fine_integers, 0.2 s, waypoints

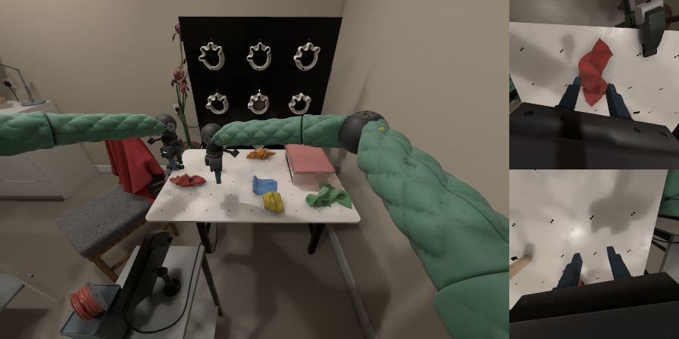R 793 191 111, 0 0 -100, -99 -17 0, 45. L 872 408 117, 0 0 -100, 99 -15 0, 44. Base. Head 2 36. Camera 153 8 637, 80 3 -60, 4 -100 0
79264,19058,11139,-24036,20213,-26,4450,87170,40774,11747,-23838,-20442,-27,4382,0,0,0,353,6297

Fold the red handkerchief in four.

79269,19174,11064,-24040,20214,-24,4450,88176,44118,8009,-22245,-22174,15,4682,0,0,1,339,6281
